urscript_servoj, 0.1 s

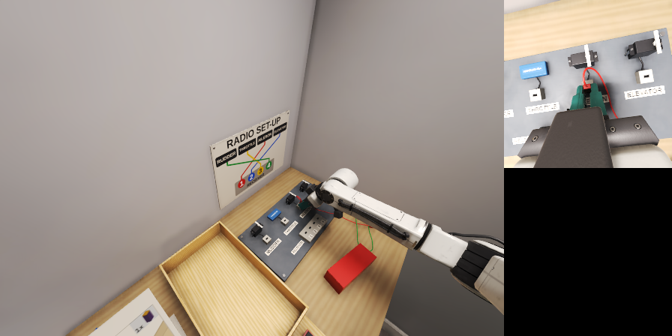R joints 103 52 -100 96 53 -57 -4, 731 -394 44, 48 0 -87, 2 -100 1, 13. Torso joints 520. Base. Head -45 38. Camera 504 134 654, 56 -55 -61, -70 -71 0
servoj([1.8024, 0.9161, -1.7518, 1.6836, 0.9219, -0.9918, -0.0611])
rq_move(219)
set_torso([0.520])
set_base([0.000, 0.000, 0.0000])
set_head([-0.7781, 0.6615])

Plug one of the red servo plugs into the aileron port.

servoj([1.7990, 0.9179, -1.7526, 1.6813, 0.9238, -0.9962, -0.0599])
rq_move(182)
set_head([-0.7756, 0.6625])
